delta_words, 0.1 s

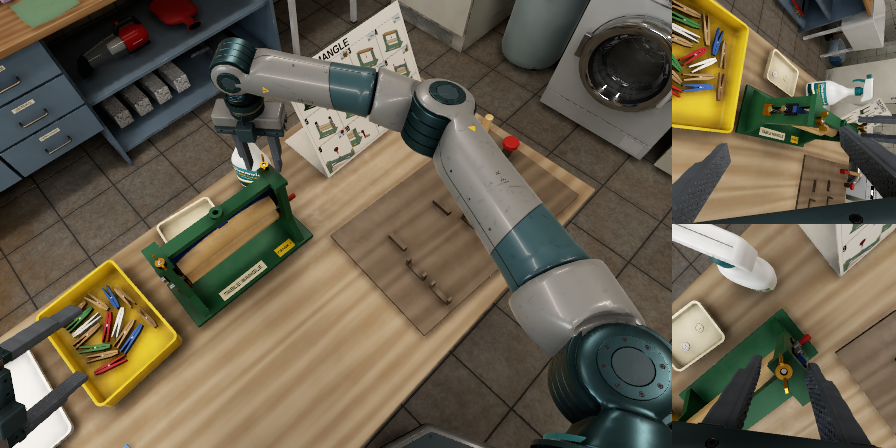R -184 738 564, 0 100 0, 99 0 -11, 52. L -455 695 166, 25 62 74, 20 -79 59, 128. Base. Camera 994, -3 87 49, 100 4 0

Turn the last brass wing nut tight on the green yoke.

R right 1 up 1 cw 3 L right 0 B500500500
